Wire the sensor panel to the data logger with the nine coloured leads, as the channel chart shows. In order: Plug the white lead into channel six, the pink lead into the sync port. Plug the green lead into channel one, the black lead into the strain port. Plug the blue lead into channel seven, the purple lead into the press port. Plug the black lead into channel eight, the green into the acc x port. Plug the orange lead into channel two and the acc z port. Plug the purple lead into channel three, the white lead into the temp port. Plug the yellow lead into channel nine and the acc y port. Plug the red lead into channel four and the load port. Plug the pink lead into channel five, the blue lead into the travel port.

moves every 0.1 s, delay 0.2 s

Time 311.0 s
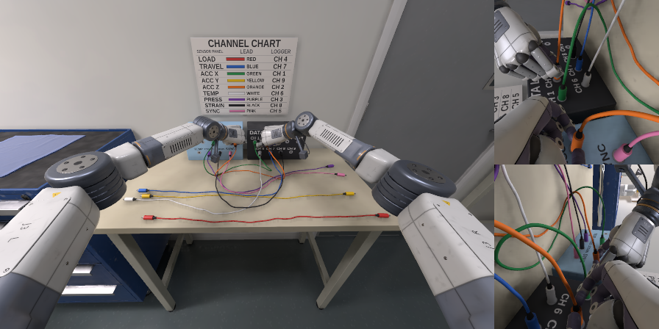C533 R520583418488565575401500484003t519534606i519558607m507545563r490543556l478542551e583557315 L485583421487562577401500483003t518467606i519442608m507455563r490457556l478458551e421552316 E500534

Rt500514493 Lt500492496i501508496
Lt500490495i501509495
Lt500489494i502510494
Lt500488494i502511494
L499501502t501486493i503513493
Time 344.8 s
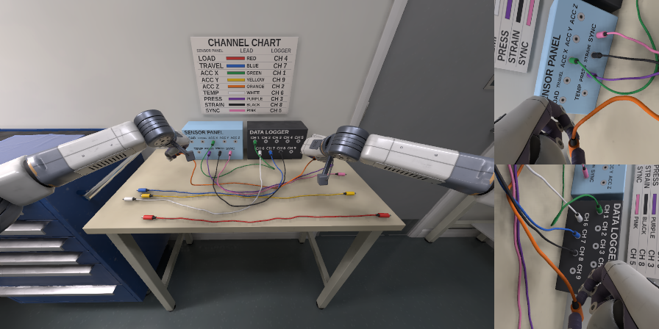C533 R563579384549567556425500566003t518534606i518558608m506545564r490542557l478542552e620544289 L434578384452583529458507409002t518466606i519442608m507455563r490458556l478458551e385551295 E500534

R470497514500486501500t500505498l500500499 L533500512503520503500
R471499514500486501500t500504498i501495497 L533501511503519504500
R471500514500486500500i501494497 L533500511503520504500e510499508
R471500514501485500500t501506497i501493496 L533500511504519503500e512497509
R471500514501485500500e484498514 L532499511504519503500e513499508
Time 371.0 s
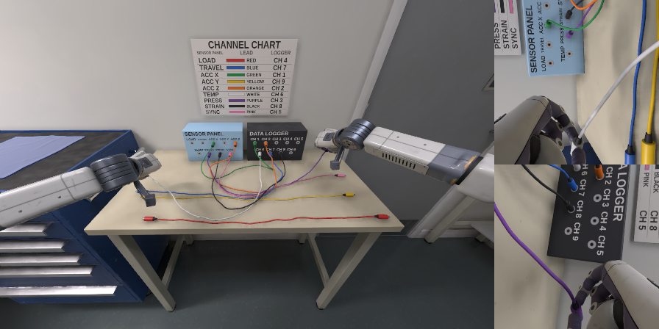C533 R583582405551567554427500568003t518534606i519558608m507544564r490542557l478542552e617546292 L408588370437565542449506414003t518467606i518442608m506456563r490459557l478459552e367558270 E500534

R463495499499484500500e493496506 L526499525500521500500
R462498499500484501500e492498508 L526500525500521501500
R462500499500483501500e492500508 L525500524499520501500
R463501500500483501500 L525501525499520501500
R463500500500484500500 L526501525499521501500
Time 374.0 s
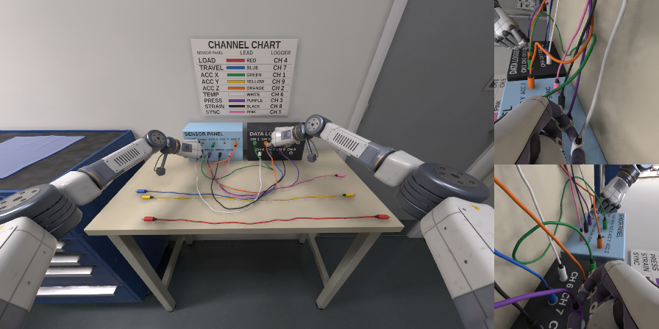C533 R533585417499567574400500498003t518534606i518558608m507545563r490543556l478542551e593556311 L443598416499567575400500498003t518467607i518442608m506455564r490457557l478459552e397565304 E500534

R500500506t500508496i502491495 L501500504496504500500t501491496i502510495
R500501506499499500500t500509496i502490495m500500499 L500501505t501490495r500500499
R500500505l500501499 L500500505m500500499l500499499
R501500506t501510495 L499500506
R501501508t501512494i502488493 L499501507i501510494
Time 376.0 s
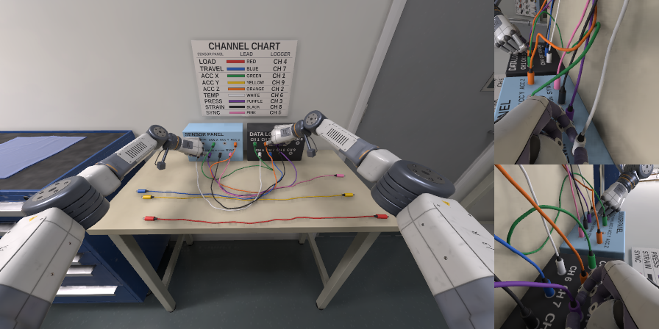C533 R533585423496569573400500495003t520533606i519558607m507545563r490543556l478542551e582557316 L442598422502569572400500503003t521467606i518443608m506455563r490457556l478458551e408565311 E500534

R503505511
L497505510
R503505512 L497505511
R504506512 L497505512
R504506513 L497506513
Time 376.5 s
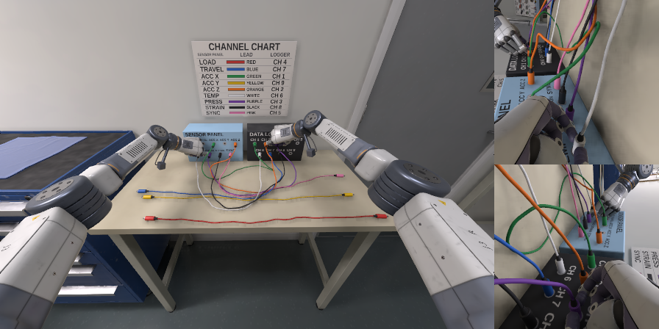C533 R533585424496569573400500495003t520533606i519558607m507545563r490543556l478542551e581557317 L442598422502569572400500503003t521466606i518442608m506455563r490457556l478458551e409565312 E500534

hold
R504506514 L496506513
hold
R502505509 L498504508
R501503503 L500503503
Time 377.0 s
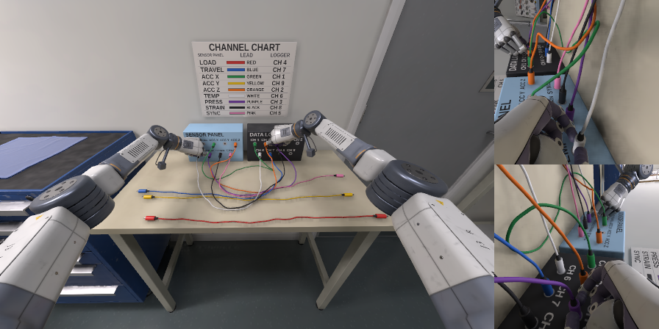C533 R533584425496568573400500494003t521533606i519558607m507545563r490543556l478542551e580558318 L442598423503569573400500504003t521466606i518442608m506455563r490457556l478458550e410565314 E500534

R501503502 L500503502
Lt499480488
hold
hold
R500502501 L501502500
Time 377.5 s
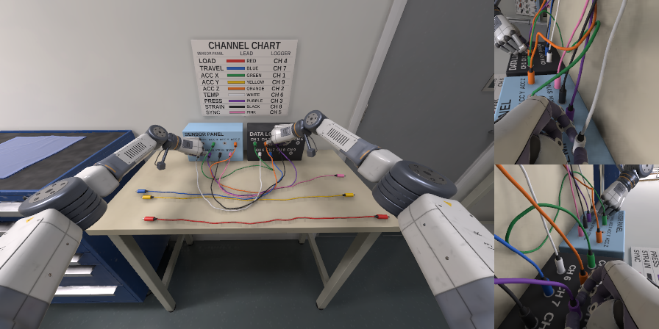C533 R533584423497568573400500495003t521534606i518558607m507545563r490543556l478542551e583557315 L442598421502569573400500503002t520466607i518442609m506455563r490457556l478458550e407565310 E500534

R500502499 L501502498
R499502498 L502501498
L502501498t500482489i504517488
Lt501480487i504519486
hold
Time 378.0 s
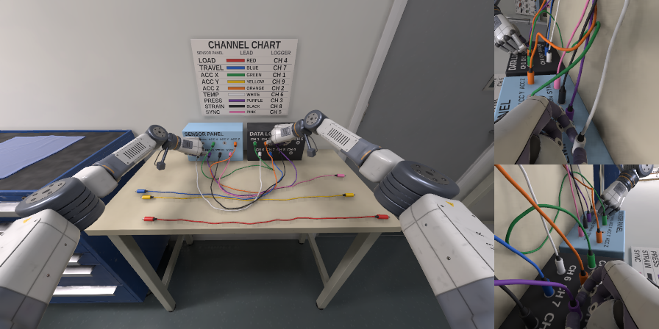C533 R533584422497568573400500495003t520533607i518558608m507545563r490543556l478542551e584557314 L442598420502569572400500502002t519466607i518442609m506455563r490457556l478458551e406565309 E500534

hold
R500501500t500510495i502490495 L501501500t501489495i502510494
R500501501t501500500i500499500 Lt499500500i499500500
Rt500498500i500502500 L501500500t500502500i499498500
R500499499t500495500i499505500 L501499499t500505500i499495500
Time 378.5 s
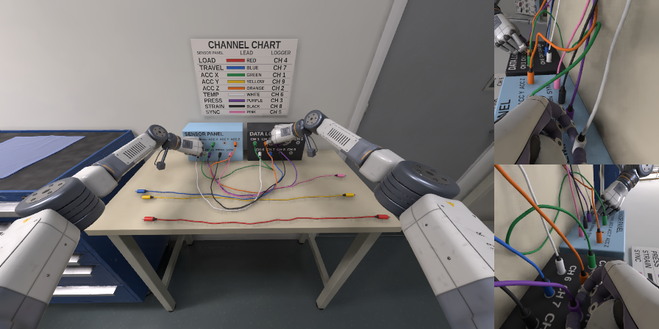C533 R533584422497569573400500495003t520533607i518558608m507545563r490543556l478542551e584557314 L442598420502570572400500502002t519466607i519443609m506455563r490457556l478458551e406565309 E500534

R500493495t499493500i499508500m500499503r500499502l500499501 L501493495t500508501i499491499m500501503r500501502l500501501
R500486489500501500500t498494500m500499506r500498504l501497503 L500486489t498508501i499493499m500501506r500503503l501503503
R502482476500505500500t498499500m500500507r500499503l500499504 L499479479500495500500t498501499r500502506l500502504
R503483465500510500500i500501500m500500506r500499506l500499503 L499478471501489500500m500500506r500501504l501502506
R510489462500516500500m500500506r500499505l500499506 L497484468501484500500m500500506r500500503
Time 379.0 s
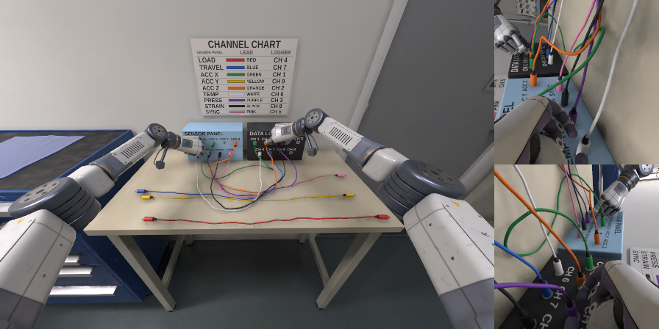C533 R533582420497569572400500496013t519527607i517565608m507544565r490542558l478541552e586556313 L443596418502570572400500503014t519474608i517435608m506456565r490458557l478459552e403564307 E500534

R517495466500519500500r500499505e539472473 L495490469501481500500i500501500r500500502l501500504e465477473
R524500470500520500500t500501500r500500502 L491496472500479499500t500499500r500500502l500500502e472476476
R526501474500520501500r500500502 L489498474501479499500r500500502l500500502e478480479
R529502475500521501500 L486500474501479499500m500500501r500500502e481486480
R530502476500521500500 L485500474501479499500r500500502
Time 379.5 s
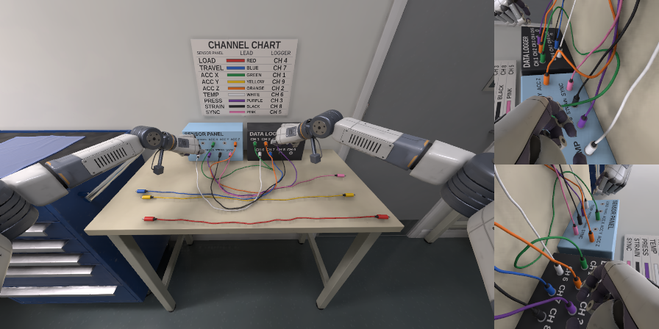C533 R540578404516568571402501521012t518528607i517566608m507544574r490540565l478539559e606545302 L440589405482569571403499476012t517472606i517434608m506456573r490459563l479461558e386555296 E500534

R530502477500521500500 L484501475500478499500r500500502
R530501478500522500500 L483501476500478500500
R531502478500522500500 L483501477501478500500
R531503478500521499500 L482502478501478500500
R530505478500521499500 L483502477501478500500
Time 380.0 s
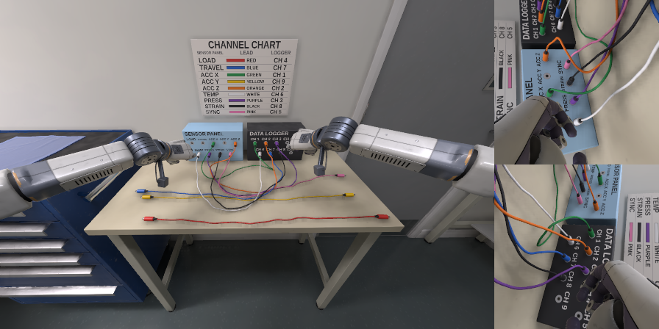C533 R555578392539568562416500554011t518528607i517566608m507544574r490540566l478539559e616542293 L432589391459568561417501444011t517472606i517434608m506456574r490460566l479461560e378552287 E500534

R529507479499521500500 L482503477501478500500
R529510479499521500500 L483505477501479500500
R529512479500521499500 L482506477500479500500
R528515479500521499500e505503495 L483506477500478500500
R527517480500521500500e503503497 L483506477500478500500
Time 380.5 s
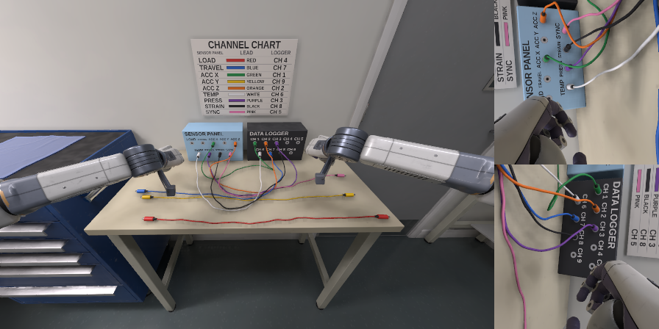C533 R571581381559568544440500580011t518528607i517566608m507544574r490540566l478539559e621544288 L422590379440567544443503418011t517472606i517434608m506456574r490460566l479461560e375554284 E500534

R526519480500521500500e502503498 L483508477501478500500
R526521481500521499500 L483509478501478500500
R525522482500521499500 L483510478500479500500
R524522483499521499500 L484510479500480501500e503502504
R520519485499517500500 L487509482500482501500e504500505
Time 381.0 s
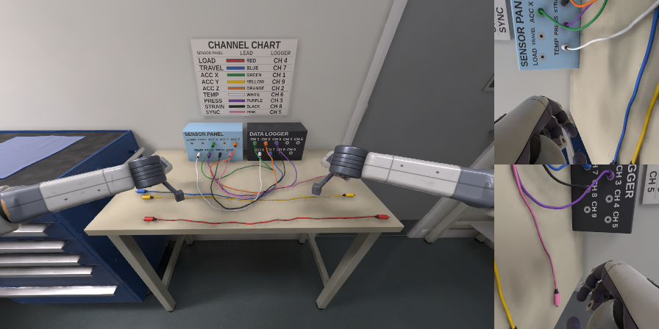C533 R585589370571567522471500596011t518528607i517566608m507544574r490540566l478539559e623546286 L413593367429567521477505403011t517472606i517434608m506456574r490460566l479461560e375556284 E500534

R515513489500512500500 L491507487500487500500
R508507494500507500500 L495504493499493500500
L498501497499497500500
hold
hold
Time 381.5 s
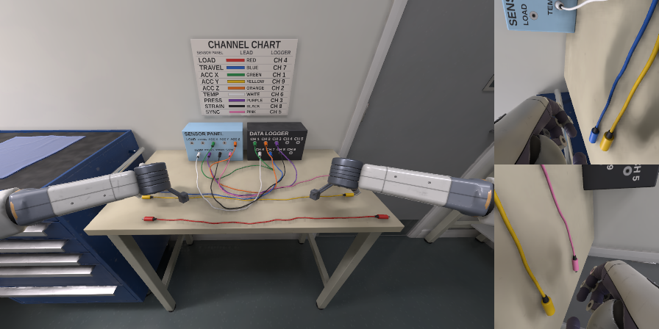C533 R594597363574567503496500600011t518528607i517566608m507544574r490540566l478539559e623549286 L407597358426567502502505400011t517472606i517434608m506456574r490460566l479461560e376556285 E500534

hold
R501511500 L501511501
R501522501 L501522502
R501526501 L501526502
R500521501 L500521501
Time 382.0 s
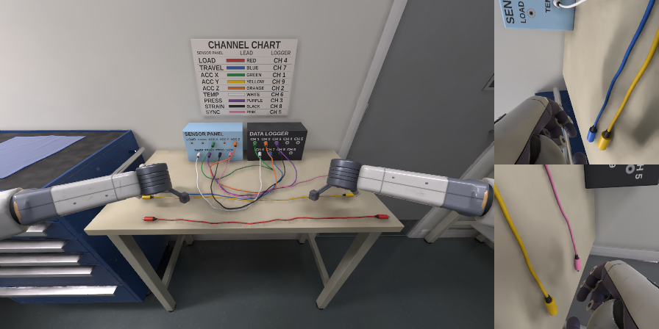C533 R594600363574567502497500600011t518528607i517566608m507544574r490540566l478539559e623550287 L407599359426567501503505400011t517472606i517434608m506456574r490460566l479461560e376557286 E500534

R500515500 L500515500
R500511499 L500511499
R500506500 L500507500
hold
hold
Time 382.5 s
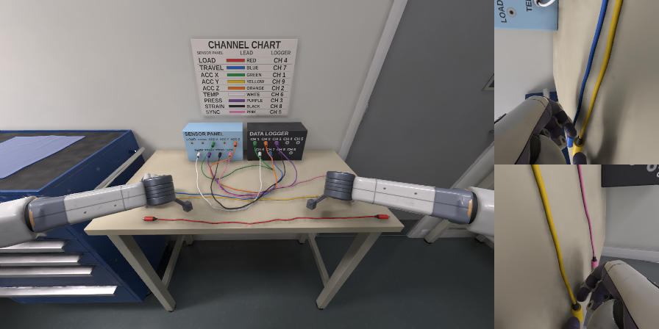C533 R594608363574567502497500600011t517528606i517566608m507544574r490540566l478539559e623554287 L408608359426567501503505400011t517472606i517434608m506456574r490460566l479461560e377561286 E500534

hold
Rt501505500i501495500 Lt501495500i501505500
R501502500
Li501506500
R501502500t500502500i500495500 L500500501t500498500i500506499
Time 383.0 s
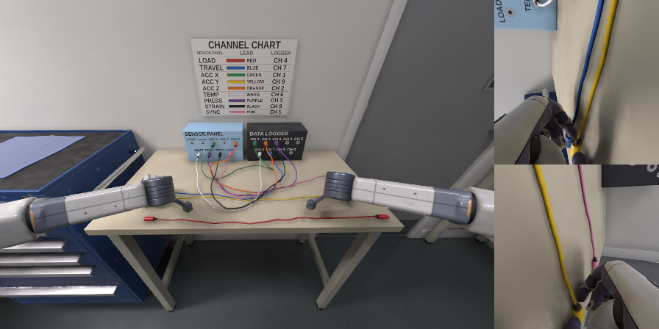C533 R594608363574567502497500600009t517530606i518564608m507544574r490540566l478539559e623554288 L408608359426567501503505400008t517470606i518437608m506456574r490460566l479461560e377561286 E500534

R501502500i500495500 Li500506499
Rt500501500i500495500 Lt500503500i500501499
Rt500499499i500499499 L500500500t501498499i501505498m500500499r500500499l500500499
Rt501503497i501496497m500500498r500500498l501501499 Lt501493497i501508496m500500497r500500497l501500497
R501501499t501507496i501493496m500500497r500500497l501501497 L500499500t501490496i502510495
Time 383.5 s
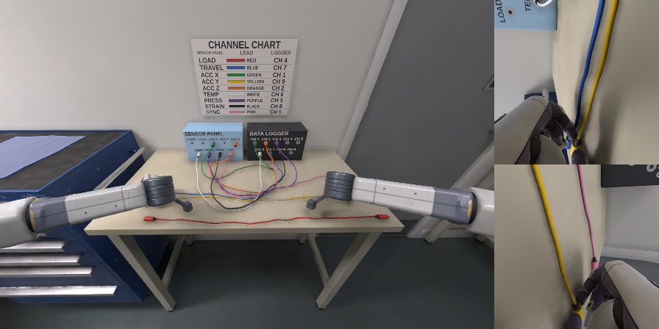C533 R594608363574567503497500600003t517533607i518559608m507544574r490540566l478539559e623554287 L408608359426567501503505400004t517468606i518442608m506456574r490460566l479461560e377561286 E500534

R501499500t501508496 L500498500m500500497r500500497
R500494500t501508497i502491497m500500497r500500497 L500493500t501493497i502508496m500500497r500500497l501500497
R499487501500499499500t501507498i502492497m500500497r500500497l500500498 L501486501500501500500t500496498i501505497m500500497
R496476503500494499500t500504499i501495498m500500497l500500498 L504473504500506500500m500500497r500500497
R494469506500488500500t500503499i500496498m500500497r500500497l500500498 L508462506500512500500m500500497r500500497l500500498
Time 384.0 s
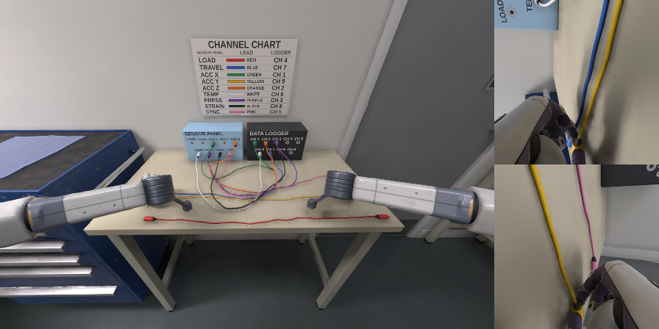C533 R594607363574567502497500600002t518534606i519558608m507544570r490540563l479540556e623554287 L408606359426567501502505400002t518467606i519442608m506456569r490460562l479461556e377561286 E500534

R492468510500483501500m500500497r500500497l500501498 L512458509500518501500m500500497
R489471513500480500500m500500497l500501498 L515459511500521501500
R486478517500479500500t501504498m500500497r500501498l500501498 L518465515499521501500t500496498i501506497m500499498r499499498l500499499e496484494
R482483520500478500500t500505497i501494497m500501498r500501498l500501498 L522468518499521500500t500495498i501507497m500499498
R481488521500479501500t500506497m500501498e501492497 L527475520500521500500t500494497i501508496m500499498l500499499
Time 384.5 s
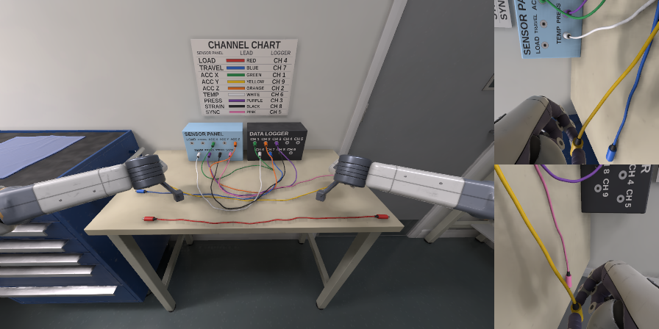C533 R590593368572567520473501596002t518534606i518558608m507544565r490540559l478541553e625550283 L413588364427566520477504403002t518467606i519442608m506456565r491460558l479461553e374555283 E500534

R479492521500479501500t500507497i501493496r499501499 L532480521500522500500t501493496i502509495r500499499l500499499
R478494522501479500500t501508496i502492495 L534487522500522500500t501492496i502510495
R477497522501478500500i502491495r500501499 L535492523500522500500t501491495i502511494r500499499l500499499
R478499522500479500500t501510496i502490495r500502499 L536498523499521500500r500499499e510495512
R477500522500478501500 L537499523499521500500
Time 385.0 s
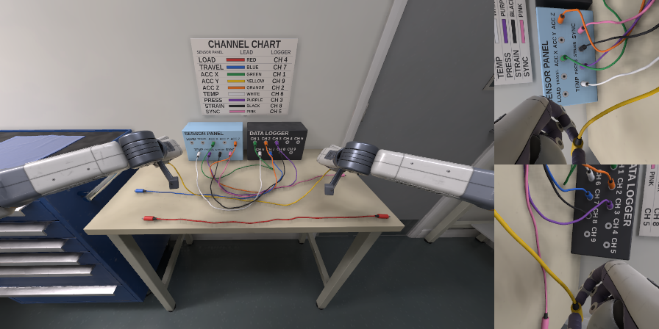C533 R580588379560567544441500580003t518534606i519558608m507545563r490541557l478542551e625546283 L428577375439566544444503417003t518467607i519442609m506455563r490458557l478459551e376550285 E500534

R477500522500479501500 L537499522500521500500r500499499
R477501521500478501500 L537501522500522500500
R477501521500479500500 L536501522500522500500
R478501522500479500500 L536501523500522500500
R478502523500479500500 L537500523500521500500
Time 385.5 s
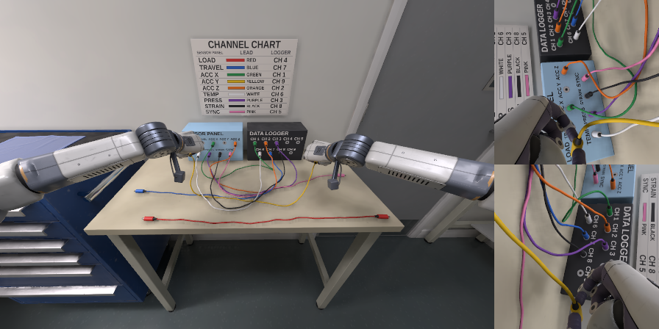C533 R567588391540567562416501554003t518534607i519558608m507545563r490543556l478542551e622546286 L447577387458566562418502442003t518467607i518442609m506455563r490457556l478459551e382549292 E500534

R479503523500478500500 L537501523499521501500
R480505523500479500500 L535502524499521501500
R482506524501479501500 L533504525500522500500
R486512524500479501500 L529507529500522500500
R490516525500479500500 L523511531500520500500
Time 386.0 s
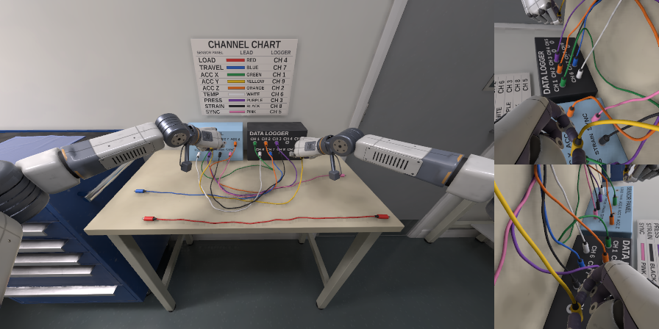C533 R556589402516567572402501521003t518534607i519558608m507545563r490543556l478542551e615547294 L465578399481567572403500475003t518467607i518442609m506455563r490457556l478459551e392549301 E500534

R494520525501486500500 L514514532500513500500
R497520524 L506516529e527514514
R499514519501499500500t500509496i501491495 L501511521e519507509
R499506513t500506497i501493497l500500499 L500505513t500492496i502509495m500500499e513503506
Rt500505498i501494498 L499501506t499495497i501507496e505501502
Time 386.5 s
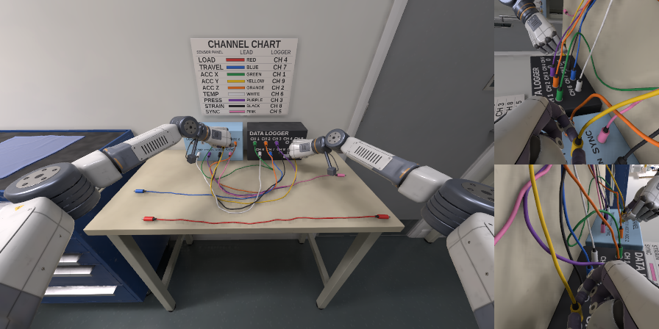C533 R552598414499567574400500498003t518534607i519558608m507545563r490543556l478542551e604561304 L474584413498567574400500497003t518467607i518442609m506455563r490457556l478459551e407556310 E500534

Ri501494497 Lt499496498i501506497
Rl501500501 Lm500500501r500500501
Lt500496498
hold
R500500501t501507496i502492496m500500501r500499501 L500499501499501500500t501494497i502508496l500500501
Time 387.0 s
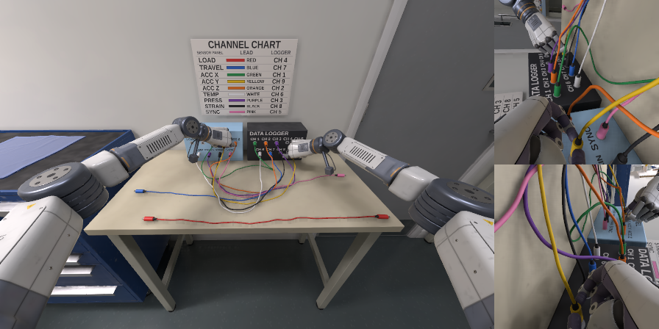C533 R551598417499567574400500498003t518533607i518558609m507545563r490543556l478542551e600562307 L474584416498567574400500497003t517467607i518442609m506455563r490457556l478459551e410557312 E500534

R501499502499499500500t501510495i502490494 L499499503498502500500t501492495i502510494
R501499504 L500499505497503500500t500491495
R501500505m500500499r500501499 L500500505i502511494r499500499
R500500506l500500499 L500500505m500500499l500500499
R501500506 L499500506
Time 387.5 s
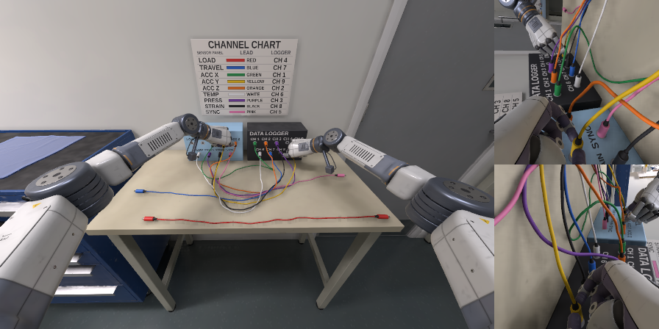C533 R552598418498567574400500497003t518534607i518558609m507545564r490542557l478542552e599562307 L474584417500569573400500500003t518467607i518442609m506455563r490457557l478459552e412557312 E500534

R501500507t501511495i502489494 L499501506t501490495i501511493
R502502507t501513493i503487492 L499502507t501488494i501513492r500499500
R502503508t501515492i503486492 L499503508t501486493i501515491
R502503508t500517491i503484490 L499503509t501484491i502516489
R503503508t501519489i504483489 L498503509t501482489i504518488
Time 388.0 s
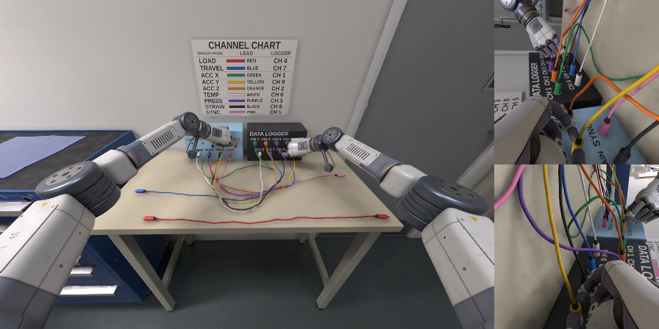C533 R552598420498567574400500497003t519533607i518558608m507545563r490543556l478542551e596563310 L474584419501569572400500501003t518467607i518443608m506455563r490457556l478459551e415557314 E500534

R503503508t501520488i504481488 Lt501480488i504519487
R502503509 L498504509
R503503509 L497504510
R503504510t500520488
L498505510
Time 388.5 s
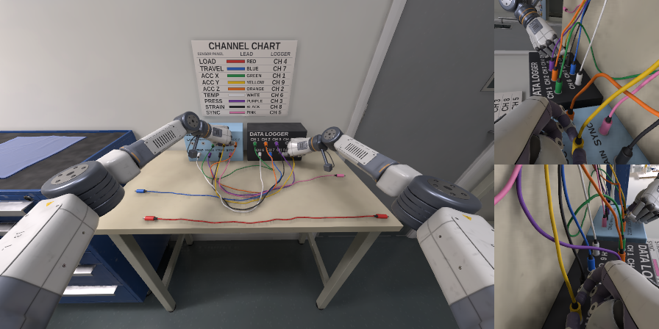C533 R551598422498567574400500497003t520534606i519558608m507545563r490543556l478542551e594563312 L474584421501569572400500501003t519467607i519443608m506455563r490457556l478459551e417558316 E500534

R503505510 L498505511
R503504509 L498505510
L497504508
R503504508 L497504509
R503504509
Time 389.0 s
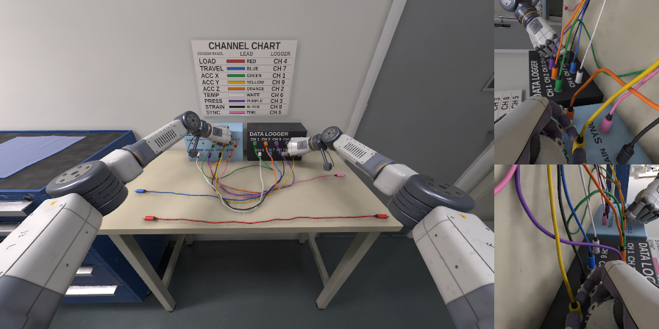C533 R552598423498567574400500497003t520534606i519558608m507545563r490543556l478542551e592563312 L474584422501569572400500501003t519467606i519443608m506455563r490457556l478459551e419558316 E500534

R503504510 L497505510
L497505511
R504504511 L497505512
R504505512
L496506512
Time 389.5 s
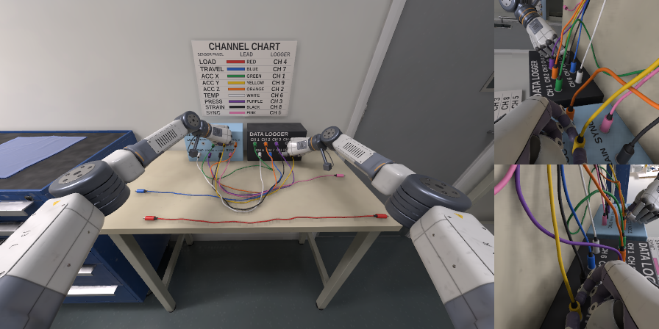C533 R552598424497567574400500497003t520534606i519558608m507545563r490543556l478542551e591564313 L474584423501569573400500501003t520467606i519443608m506455563r490457556l478459551e420558317 E500534

R504505513 L496506513
R504505513
R504505513 L496507513
R504506513 L496507514
R503505510 L497506511
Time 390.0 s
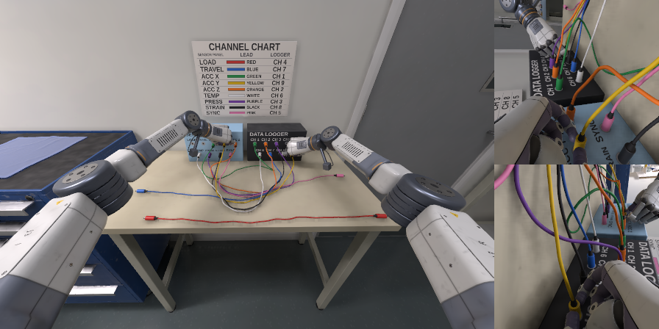C533 R552598425497567574400500496003t521534606i519558608m507545563r490543556l478542551e589564314 L474584424501569573400500501003t520466606i519443608m506455563r490457556l478459551e421558318 E500534

R502503505 L498505505
R501502501 L499504502
Re507494497 L499504501
hold
hold
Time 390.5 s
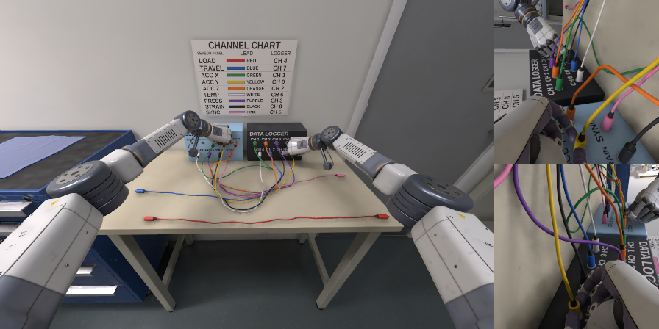C533 R552598423498567574400500497002t521534606i518558609m507545563r490543556l478542551e591563312 L474583422500568573400500501002t519466606i519443608m506455563r490457556l478459550e419558315 E500534

hold
R500502500 L500503501
R500501499 L500503500
hold
hold
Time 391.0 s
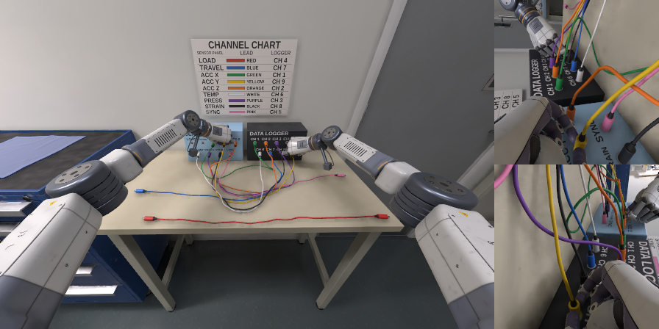C533 R552598423498567574400500497002t520534607i518558609m507545563r490543556l478542551e592562311 L474583422500569573400500500002t519466607i519443609m506455563r490457556l478459551e419558315 E500534

R500501501t500515491i503485490 L500503501t501485492i503515491
Rt500505497i501494497 L500503502t500495497i501506497
Rt500499500i500501500 L500502502t500501500i500499500
R500499500t500496500i499503500 L500501500t500503500i500497500
R500493495t500494500i499506500 L500495496t500506500i499494500
R500485489500501500500t499492502i499509499m500499505r500498503l500499504 L500488489500499500500t499508500i499490499m500501505r500502503l501502503
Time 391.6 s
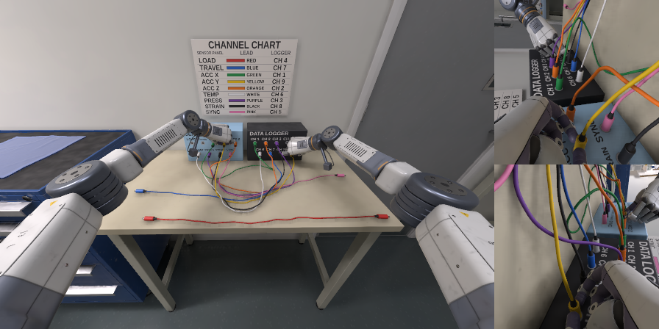C533 R552598423498567574400500497002t520534607i519558609m507545563r490543556l478542551e593562311 L474583422500569573400500500002t519466607i518443609m506455563r490457556l478459551e419558315 E500534

R502478476500506500500t498497500i499506499m500498507r500499503l500499503 L499483475500495500500t499504500i499494499m500501506r500501503l501502506e468483487
R503477465500511500500t498500500i500502499m500498508r500498506l501498506 L498483462500490500500t499500500m500500506r500502506l501501504
R508482459500516500500m499500506r500499503l500499503 L493489455500485501500t499498500m500500506r500501503l500499504
R514491459500519500500m499501504 L487495456500482500500m500500505r500500502l501500504
R520497462499521500500m500501503r500500502l500500502 L481500460499480500500m500501505r500500502
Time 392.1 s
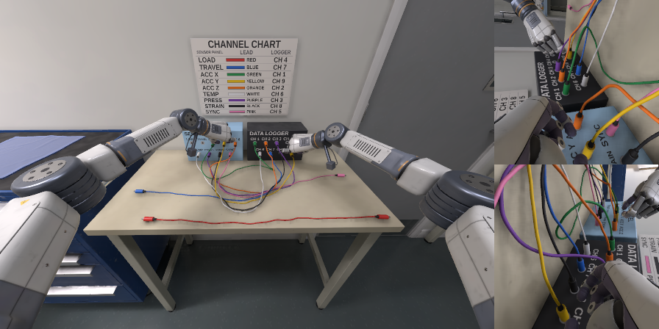C533 R553591414504567574400500505013t518527607i517567608m507543569r490542559l478540554e604555304 L473579413495569573400500494013t518473607i517434608m506456568r490458560l478461555e408552310 E500534

R522500463499521501500e525480472 L479501462499480499500
R523501465499521501500m500500501e524495473 L477501463500480500500r500500502
R526502466500522500500r500500502l501500502 L475501464500479500500r500500502
R527500467500522500500 L474501465500479500500l500500501
R527501467500522500500r500500502 L474501465500479500500
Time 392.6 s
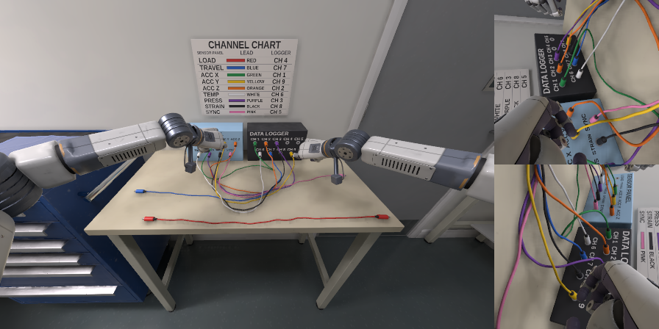C533 R563589395528568568407501538012t518528607i518566608m506543574r490541563l478539558e620543289 L463577393472568568407499463011t518472607i517434608m506457574r490459563l479461559e392544299 E500534

R526501467500522500500r500499501 L474501464500479500500r500501501e486496486
R526501467500522500500r500499501 L474502464500479500500
R526502467500522500500 L474504465499479501500r500501501
R527504467500522500500 L474507465499479501500
R526504467500521499500 L475509466499479501500
